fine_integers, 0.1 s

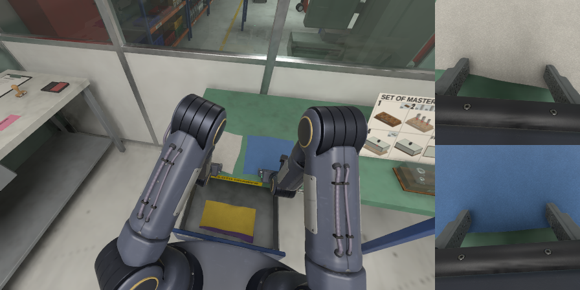R 522 -155 868, 70 0 -72, 0 -100 0, 100. L 518 135 868, 70 0 -71, 0 -100 0, 100. Base. Head 10 50. Camera 50 13 1586, 63 11 -77, 17 -98 0
52185,-15452,86849,29113,-33,11805,10019,51797,13546,86813,-29075,37,-11867,10028,0,0,0,1741,8727

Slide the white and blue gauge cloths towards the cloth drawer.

52343,-15457,87951,29108,-42,11843,10019,51975,13497,87824,-29093,69,-11804,10028,2,-5,-2,1738,8730
